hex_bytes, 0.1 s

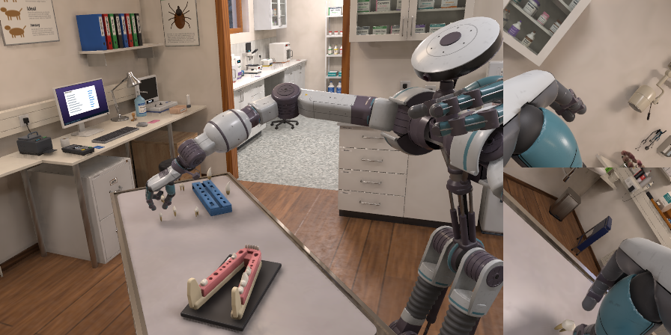R -391 673 1497, -20 96 22, -93 -12 -34, 9, tips 21 37 153, 24 79 155, 9 54 93. L 250 141 596, -97 22 11, 15 17 97, 119, tips 21 14 152, 30 -130 154, 6 -130 154. Base. Camera 740, -2 33 94, 100 5 0

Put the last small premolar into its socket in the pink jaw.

8147FF838800800800EBE800800800800800800800800800800800800800800800000800800800800800800800800800800800800
